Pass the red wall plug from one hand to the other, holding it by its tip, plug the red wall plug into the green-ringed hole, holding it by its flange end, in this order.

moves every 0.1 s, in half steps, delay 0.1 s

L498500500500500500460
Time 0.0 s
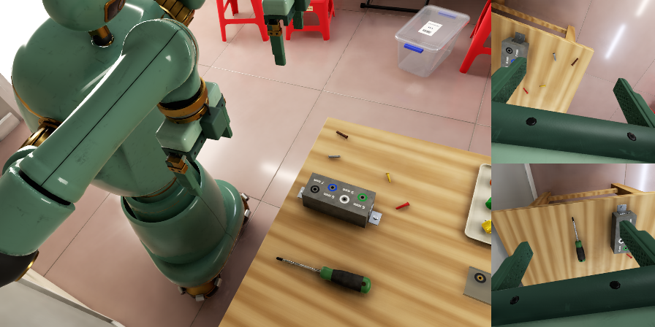C553 R465615337500600500539500592110e413578289 L503618411501600500539500592110e492572481

R514504502502500498500 L505508491500498500460
R536510501505500495500 L519524476498494498460
R562518503507502491500 L534544460497490495460
R582524504510502489500 L542558447497486495469
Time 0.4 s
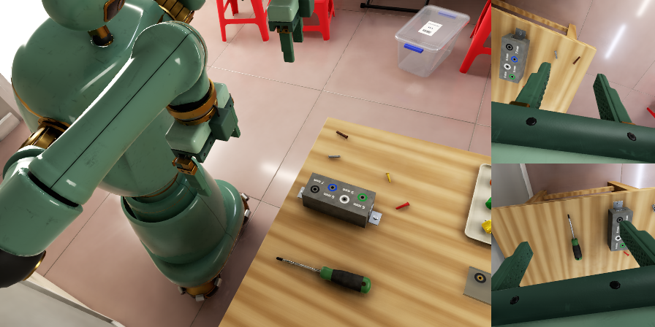C553 R471616337503600502539497592110e415579290 L506622407502600500536500593040e493573479

R594526503512502488500 L547564440497484495500
R596528504512502486500 L549564436495484493500
R586526504512502488500 L549566436495486493500
R570520504510500489500 L549566438495486493500
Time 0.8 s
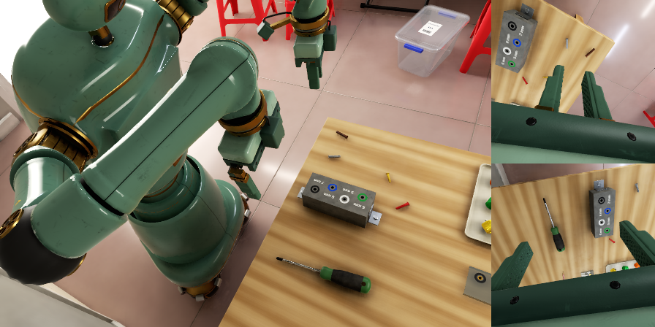C553 R490622337511599510540486591110e424584292 L516635395505600498526501597024e499579468

R552514501507500491500 L547566438495484493500
R536508501505500493500 L547564438493484493500
R520504501 L542558443495486493500
R508500501501500496500 L537548453495488493500
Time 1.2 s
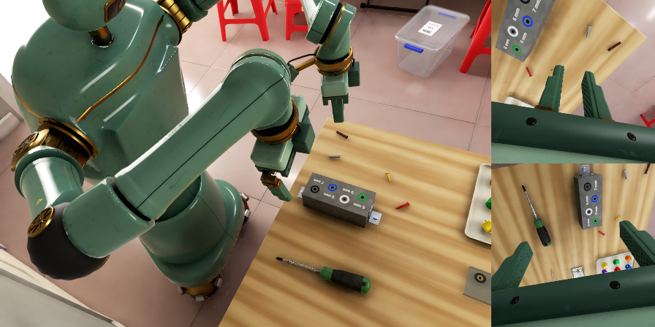C553 R500625337515598515539480590110e430588294 L526649382509600496515503599024e503587456

L527534465497492495500
L517522478497494495500
L510512487
hold
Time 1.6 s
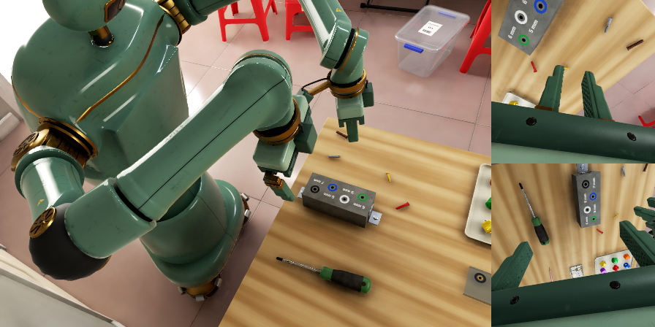C553 R501625337516598515539480590110e430589294 L531656375512599495510504599024e504593447

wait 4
R498498502
hold
hold
hold
R498496502 L498496502
hold
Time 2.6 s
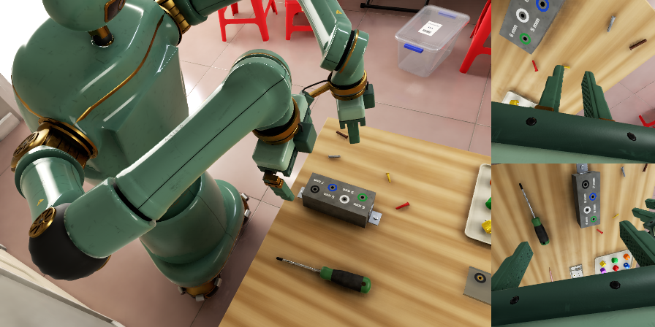C553 R501625338516598515539480590110e430589294 L531656375512599494510505599024e504594447

Re502506500 Le502502502
Re504510499 L498498500e504506503
Re504512499 Le506510503
R498496500e504512499 L500496500e508510503
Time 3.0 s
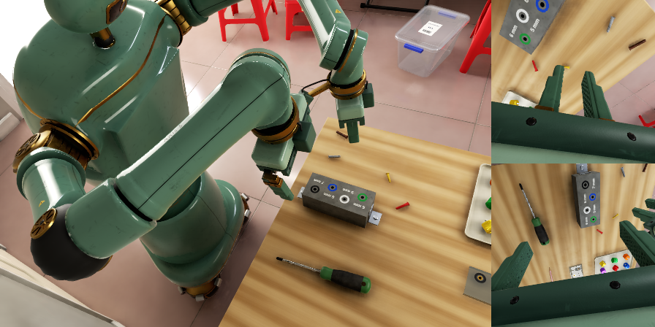C553 R500625338516598515539480590110e431590294 L531656375512599494510505599024e504594447

Re506514499 Le508512503
R498496500e506516499 Le508514503
Re508516499 L498496500e510514501
Re510520499 Le510516503
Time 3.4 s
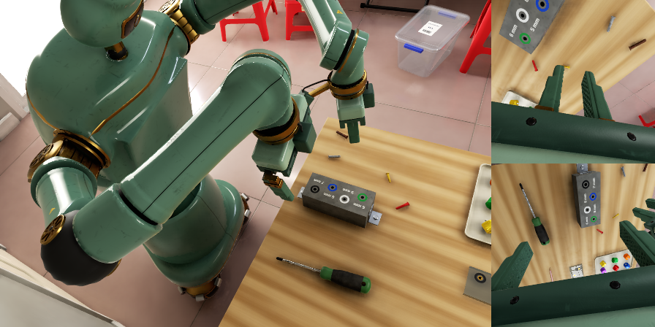C553 R501625337516597515539480590110e432593294 L531656375512599494510505599024e506597448

Re510520501 Le508516503
Re510520501 Le508518501
Re510522501 Le510522501
R498498502e510522501 Le508520501
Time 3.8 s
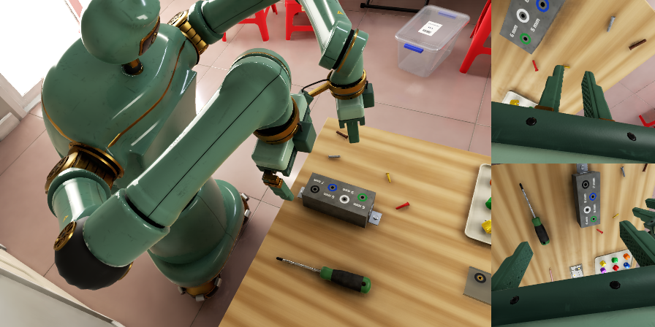C553 R500625337516598515539480590110e434598294 L531656375512599494509505599024e508602449

Re510520503 Le508520501
Re510520503 Le506520499
Re510520503 L498498502e506520499
Re509520505 L498500502e506520499
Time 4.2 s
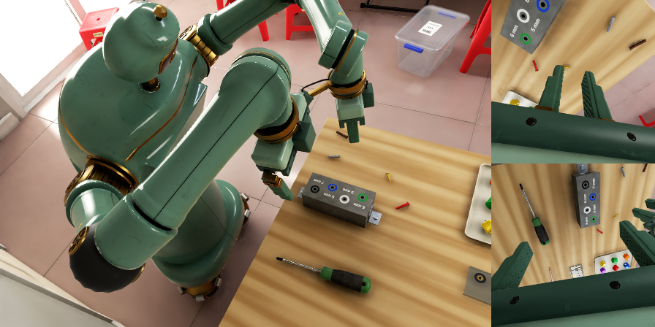C553 R500625338516597515539480590110e436602294 L531656375512599494510505599024e509605449

R498500502e509518505 Le506520499
Re507518505 Le505518497
Re507514505 Le503516496
Re507512505 L498500500e503514496
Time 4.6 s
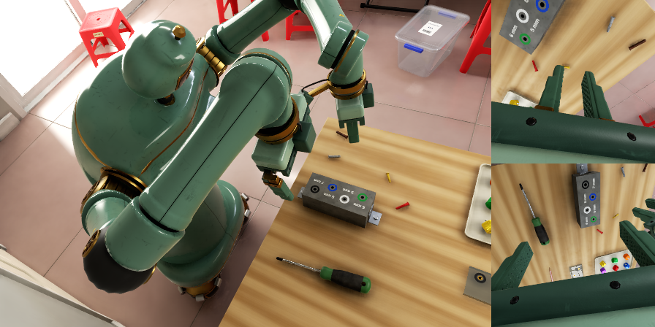C553 R500625338516597515539480590110e438606295 L531656375512599494509505599024e510609449

Re506510503 Le502512498
R498502500e504510503 Le502510498
R500502500e504506503 L500502502
Re504504503
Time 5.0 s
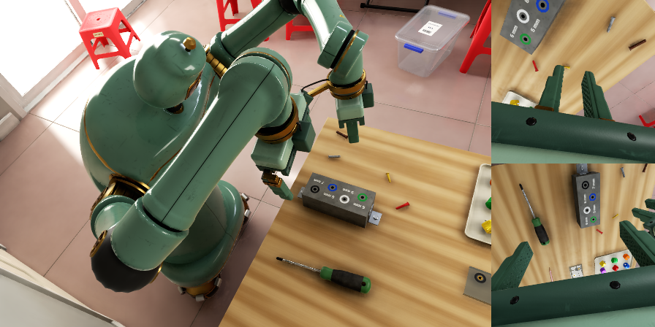C553 R500625338516597515539480590110e438608296 L531656375512599494509505599024e511612448

hold
L498500500
hold
hold
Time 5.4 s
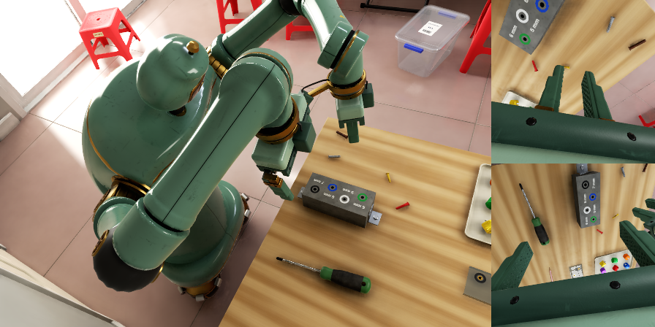C553 R500625338516598515539480590110e439608296 L531656375512599494509505599024e511612449

hold
L510516485502494500500e513522482
L525534469502488500500e526546459
L539552453502484500500e525554441
L549560442502480500500e514552427
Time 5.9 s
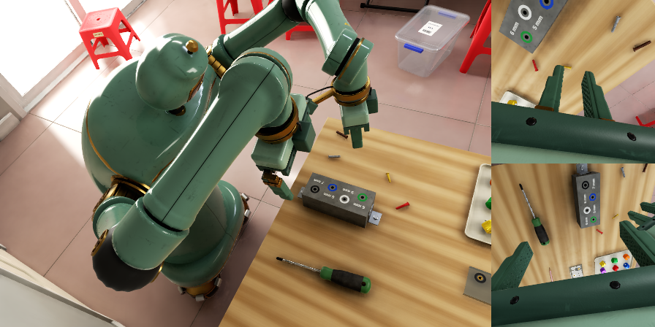C553 R500625338516598515539480590110e439608296 L534659372512599496505504600024e514616444

L551564437502478500500
L551564437502478498500
L551566437500478498500
L551566439500476498500
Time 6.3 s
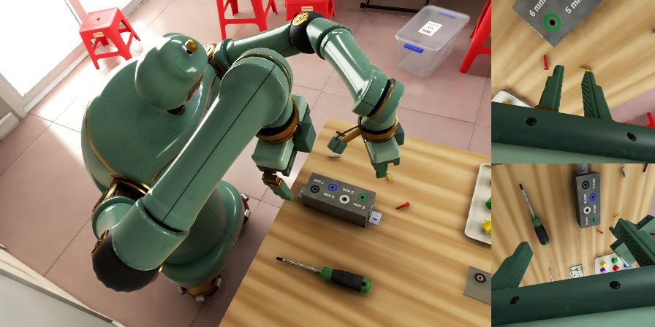C553 R500625338516598515539480590110e439608296 L544673359512599500490501600024e514627427

L539560453501480496500
L527554467501484496500
L517540482500488498500
L507528491500490498500
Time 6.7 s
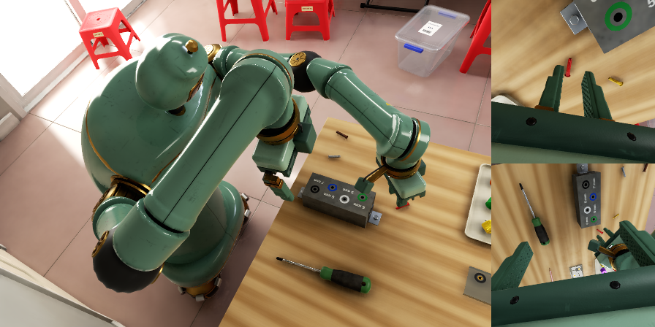C553 R501625338516598515539480590110e439608296 L552686349512599503476500597024e509639410

L503512496
hold
hold
hold
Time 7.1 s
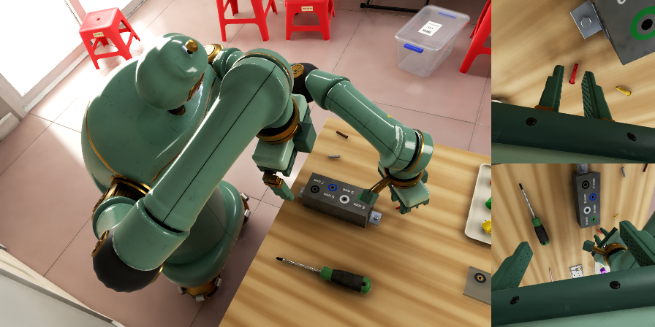C553 R501625338516598515539480590110e439608296 L553690348512599504471500596024e507642407

hold
L497502504
L497506506
L497508506
L497506504
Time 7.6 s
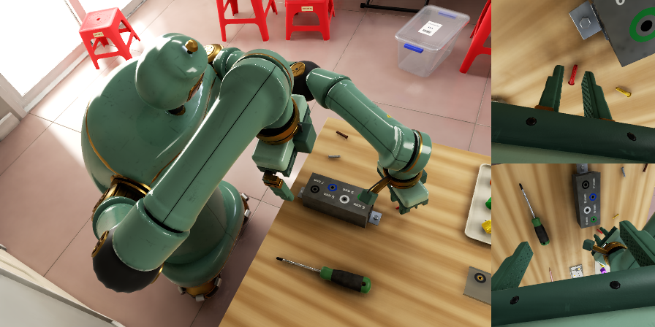C553 R501625338516598515539480590110e439608296 L553691349512599504472500596024e509642408

L498506502
L498508502
L498508502
L500508502
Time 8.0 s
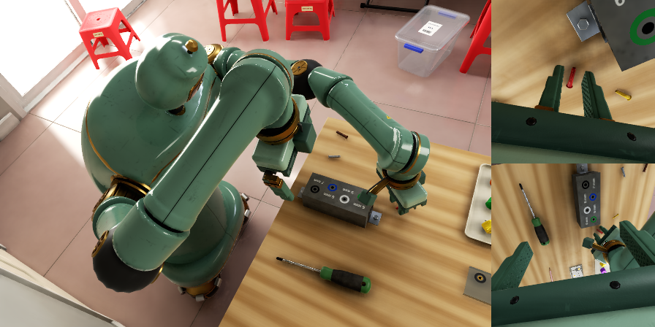C553 R501625338516598515539480590110e439608296 L553693349512599504472500596024e510642410

L500508502
L498508502
L498504500
L498502500
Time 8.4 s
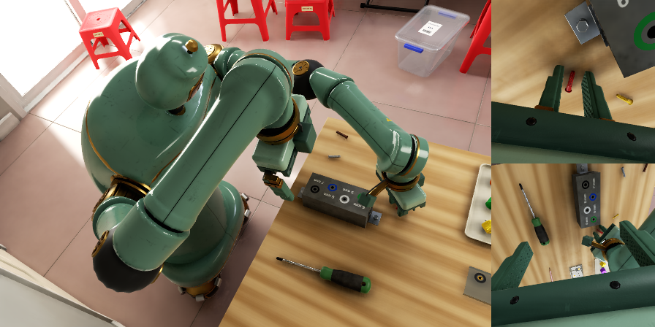C553 R501625338516598515539480590110e439608296 L553695349512599504472500596024e510643410

L500504500
L500498500
hold
hold
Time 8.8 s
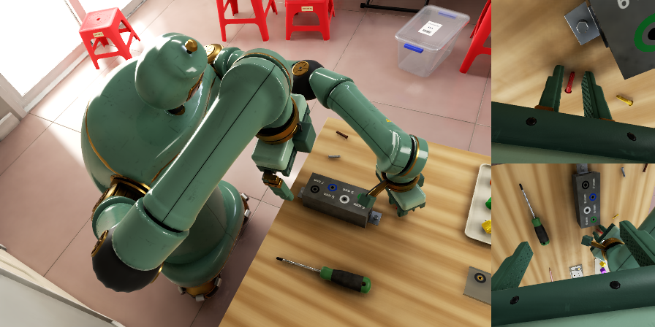C553 R500625338516598515539480590110e439608296 L553695349512599504472500596024e510643410

hold
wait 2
L498498502500500500476
hold
hold
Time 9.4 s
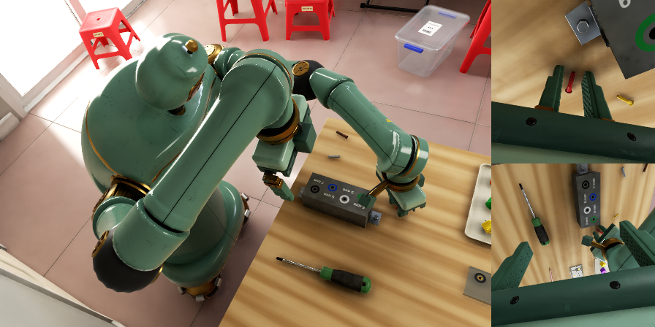C553 R501625338516598515539480590110e439608296 L553695349512599504472500596004e510643410

hold
hold
hold
R501502494500500500460 L498478500499504494500
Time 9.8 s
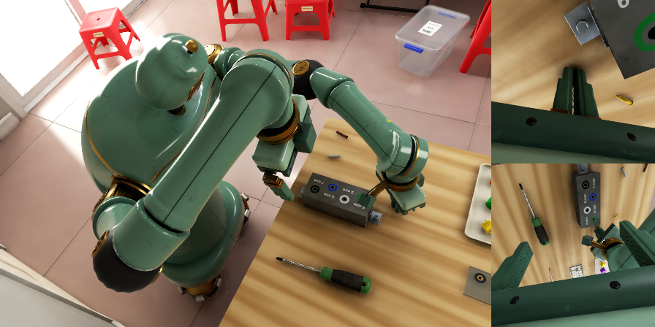C553 R501625338516598515539480590110e439608296 L553695349512599504472500596004e510643410

R504508488500500498460 L496458499498510486500
R508512483501498496460 L494450501495518479500
R515516482501498496460 L492456503493522477500
R522518485500498498470 L492464503493524477500
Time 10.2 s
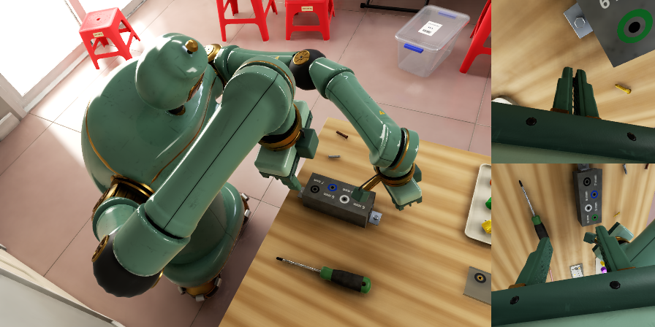C553 R502627335518597515538479590052e438610294 L553688349521598501479504598004e512638415

R523518491501498496500 L490470501493524475500
R525518495501498496500 L488474500491524475500
R526518500501498496500 L488476502491524475500
R528516504501498496500 L488480502493524475500
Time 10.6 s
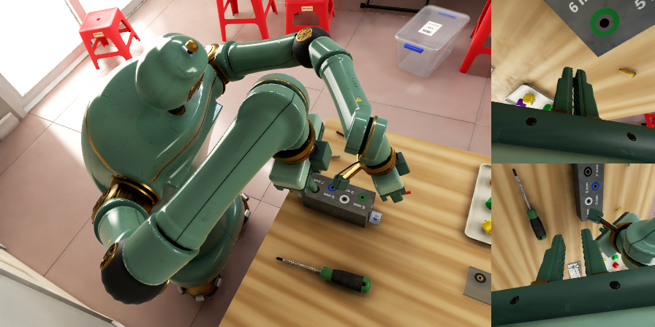C553 R507631333519597516537478590022e441613293 L551682349538592490498512599004e516632426

R527516506 L488480500493524475500
R527514508499498496500 L488480500493524475500
R527514510 L488482500493524475500
R527514512501498496500 L488484500492524473500
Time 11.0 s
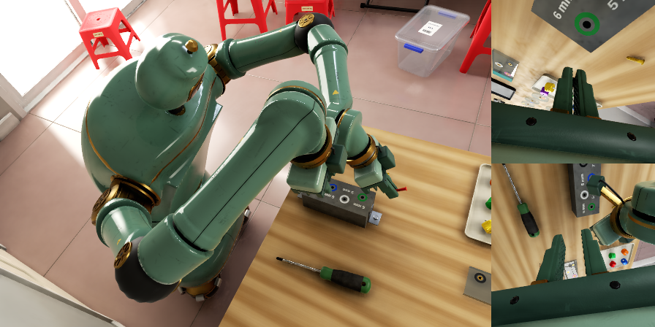C553 R513635334521596516535477591022e444615294 L548677349551583477518516597004e518629434

R527514512 L486484500492526473500
R527514512501498496500 L486482500493526475500
R526514514 L486482500493524475500e506500531
R526514514501498496500 L484482500491524475500e506502531
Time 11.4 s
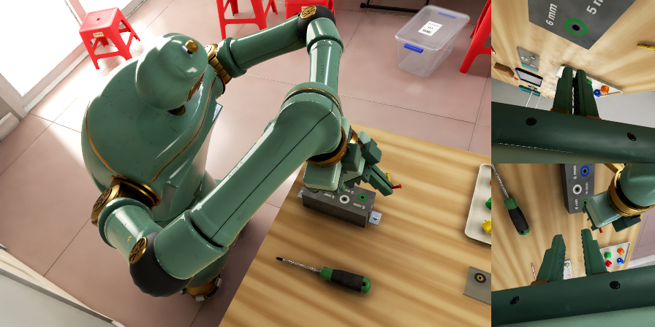C553 R519638336523596517533476591022e448617296 L546674349561570463539515591004e520629441

R526514514 L484484500491524475500
R526514516501500496500 L484484500494524473500
R524514516501498496500 L484482500494524473500
R524514516501498496500 L482482499491524475500
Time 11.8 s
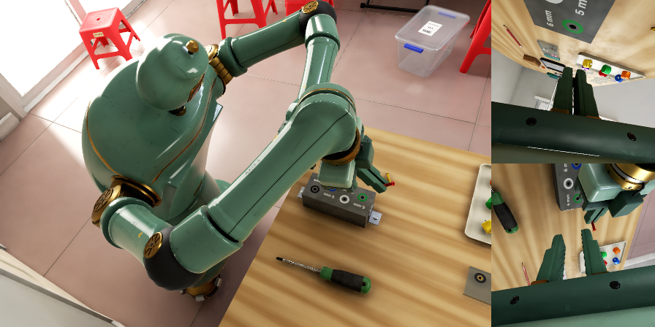C553 R525642339525595517532475591022e452619299 L542671349565556448556511582004e521631448

R524514516 L482482499491524475500
R522516517501498496500 L482480499492526473500
R522518515 L482480499493524475500
R522518515501498496500 L484484500493520479500
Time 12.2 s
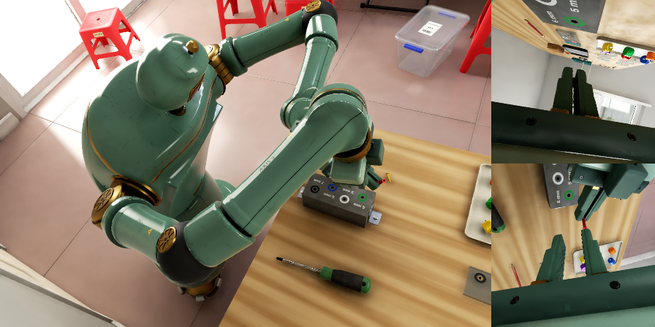C553 R530645342527595518530474592022e456621301 L539667349563540434572503570004e523635454

R520518515 L488486500494516483500e501508520
R514518512501498496500 L492490501496512487500
R511516508 L492492501497508492500
R505512505 L496496501499504496500
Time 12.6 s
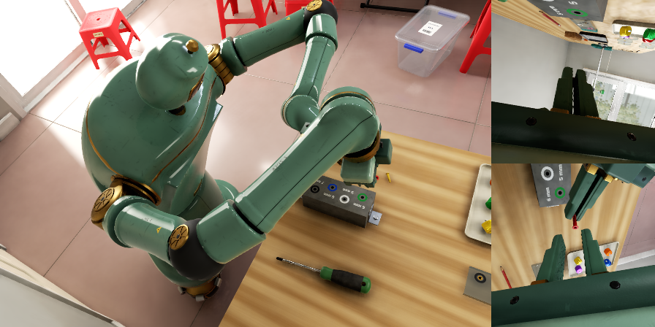C553 R534649345528594519528473592022e459623303 L536664349559529425579496561004e523637459

R504508503
hold
L498498500
R498498502
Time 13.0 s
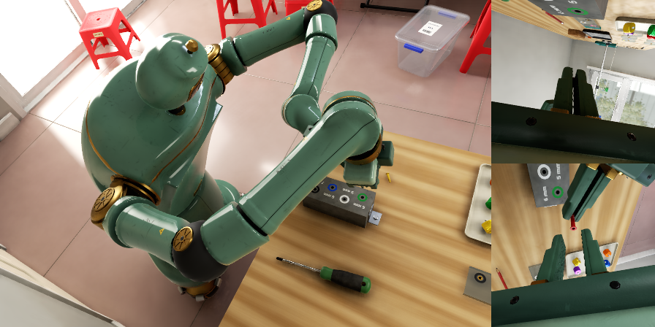C553 R536651345529594519528473592022e460625303 L536664349558528424580495559004e523638460

hold
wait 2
R503510505504500501500
R509522507506500503500
R509528507506500503500
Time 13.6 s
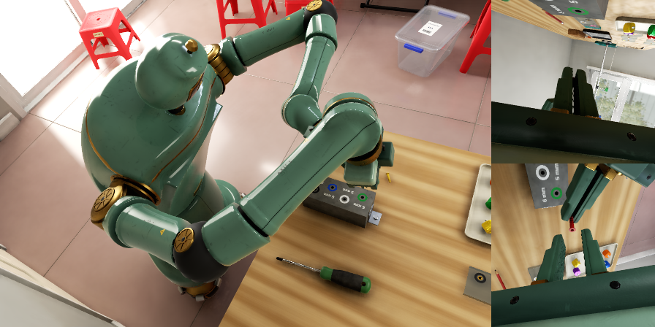C553 R536653346528594521528471592022e460625303 L536664349558528424580495559004e523637459

R507524507504500503500
R503516505
R501512504
R502508502
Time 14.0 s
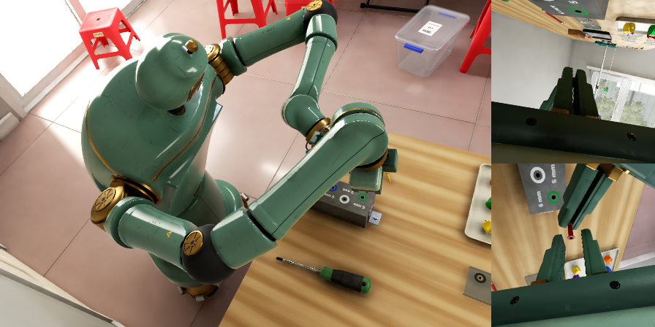C553 R538658347527594523528470591022e462629303 L536664349558528424580495559004e523637459

hold
hold
R498498500500500500478
hold
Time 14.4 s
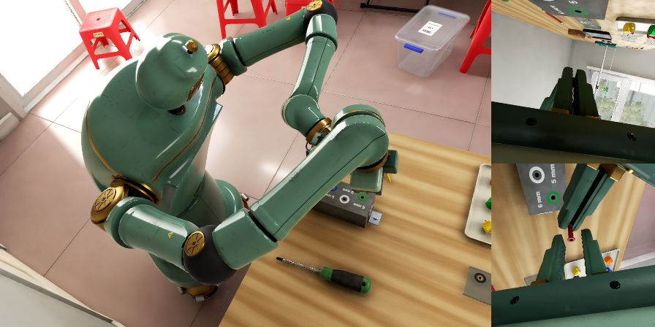C553 R538659347527594523528470591019e462630303 L536664349558528424580495559004e523637459

hold
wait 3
L498498500500500500516
hold
hold
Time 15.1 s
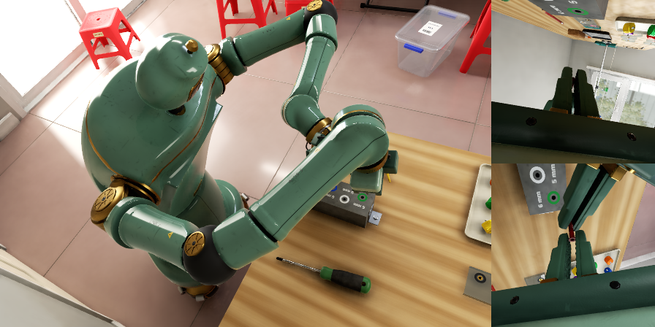C553 R538659347527594523528470591008e462630303 L536664349558528424580495559019e523638459

hold
L493500509
L483500524
R498504502496498497500 L477498545504500503500
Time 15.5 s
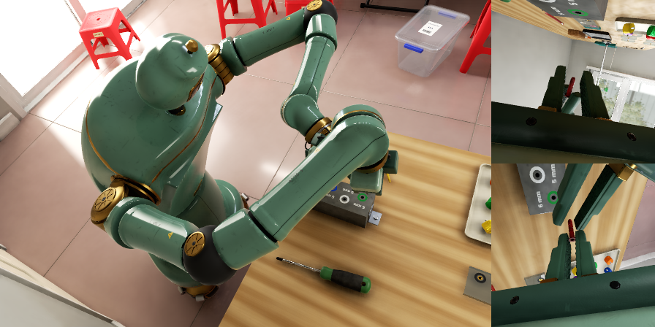C553 R538659347527594523528470591008e462630303 L535664350558528424580495559020e523638460

R495512503489498492500 L476496567507500509500
R491520505481500489500 L485494579512502516540e476472581
R489524509476500486500 L501492581515502522540e467464588
R487528508472498484500 L510490570517502523529
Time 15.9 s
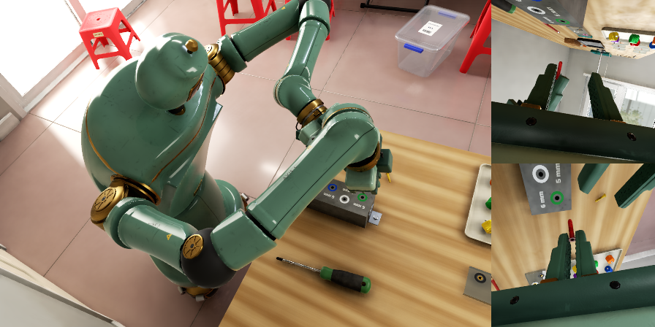C553 R537662348532594514526477594008e461630302 L532663364555537425581497558056e521635472

R489532507470498484500 L512492556515500520500
R489528505474498484500 L510490542510500516500
R491526505478498487500 L506492529507500511500
R495522503483500492500 L504496517505500507500
